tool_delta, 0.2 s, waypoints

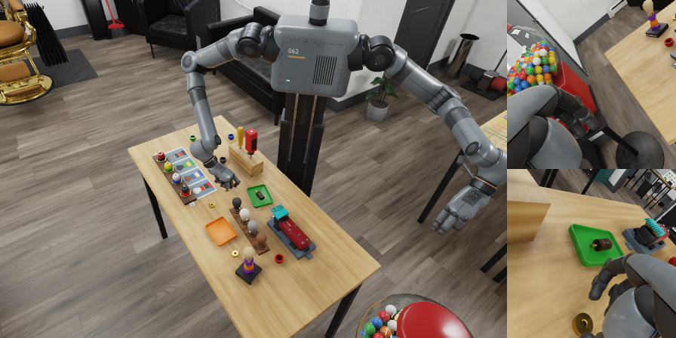R -106 1041 973, 1 100 1, 89 0 -45, 23, tips 17 19 107, 26 73 109, 6 44 75, -13 40 67. L 599 780 584, 0 100 0, 77 0 63, 58, tips 17 -10 124, 27 -84 125, 6 -85 125, -13 -40 66. Base. Camera 1064, 1 69 72, 100 -1 0

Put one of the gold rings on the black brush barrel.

R501500502500500500501t500500500i500500501m500500500r500500500 L500500500500500500501t500500500i500500500m500499500r500500499 B500500500
